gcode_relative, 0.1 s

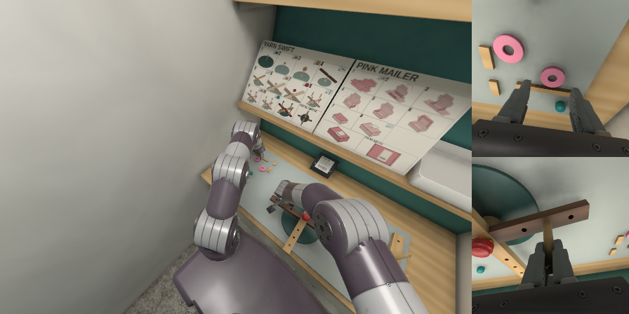R 416 122 119, 44 1 -90, -1 100 0, 13. L 579 427 65, 30 1 -95, -2 100 0, 57. Base. Camera -2 57 813, 47 46 -75, 70 -72 0

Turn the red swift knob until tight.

T1 G91 G1 X1.1 Y0.1 Z6.4 A0.0 B0.0 C0.0 S0.0
